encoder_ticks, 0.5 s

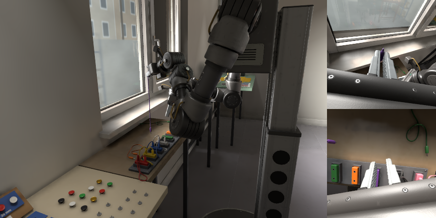R joints 0 5 -18 117 14 -98 -9, 445 -192 847, 30 5 -95, 24 -97 2, 22. L joints 21 7 -55 132 24 -72 3, 483 -34 1097, 76 -54 -36, -58 -81 0, 8. Torso joints 832. Base. Camera 53 1012 1235, 31 -91 -27, -95 -32 -2
2052,2101,1849,3375,2203,932,1944,22,2284,2133,1424,3545,2321,1228,2081,8,832,0,0,2048

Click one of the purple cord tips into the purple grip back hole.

2054,2101,1847,3374,2202,931,1947,22,2234,2070,1449,3520,2450,1226,1883,0,831,0,0,2048
